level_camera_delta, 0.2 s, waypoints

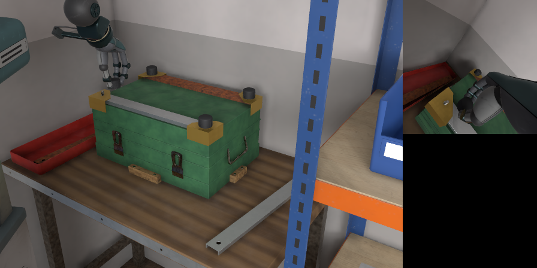R -232 409 1105, 0 100 0, 40 0 92, 24, tips 14 24 124, 22 64 126, 4 62 125. Base. Camera 634, 0 46 89, 100 1 0

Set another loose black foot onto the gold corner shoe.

R479500498500496500485t502510498i499493498m501499500 B500500500
